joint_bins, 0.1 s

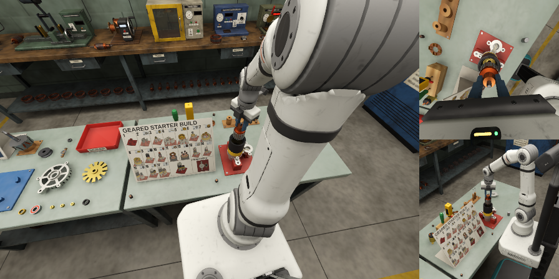R joints 19 3 130 0 47 47, 397 -117 279, 0 0 -100, -91 -41 0, 27. Torso joints 559. Base. Head -15 53. Camera -5 131 782, 58 -16 -80, -26 -97 0

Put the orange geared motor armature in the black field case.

128 131 130 128 122 128 0 128 128 128 128 128 128
